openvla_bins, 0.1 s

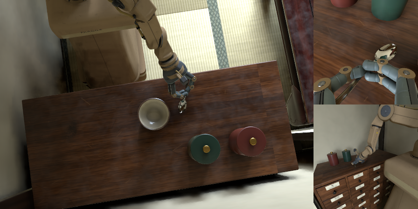R 97 -35 1091, 44 69 58, -81 58 -7, 0, tips 0 -8 108, 10 3 108, -10 5 109. Camera 1118, 1 -11 -99

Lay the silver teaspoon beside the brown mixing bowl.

128 128 127 128 128 128 0 128 128 128 128 128 128 128 128 128
